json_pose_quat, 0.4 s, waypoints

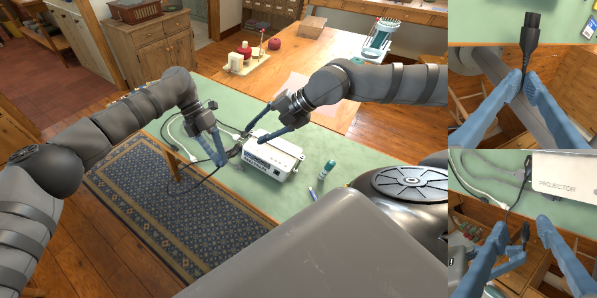R 398 -340 987, 42 41 -81, -70 -43 -57, 40. L 389 -205 940, -60 -16 -78, -70 -36 62, 4. Camera 86 -39 1422, 55 -32 -77, -50 -86 0
{"right": {"position": [0.398, -0.340, 0.987], "rotation": [0.293, -0.841, 0.446, -0.092], "gripper": 0.040}, "left": {"position": [0.389, -0.205, 0.940], "rotation": [0.245, 0.794, -0.510, -0.223], "gripper": 0.004}}

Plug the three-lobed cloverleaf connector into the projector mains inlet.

{"right": {"position": [0.389, -0.305, 0.944], "rotation": [0.294, -0.839, 0.447, -0.093]}, "left": {"position": [0.387, -0.231, 0.907], "rotation": [0.328, 0.821, -0.407, -0.228], "gripper": 0.000}}
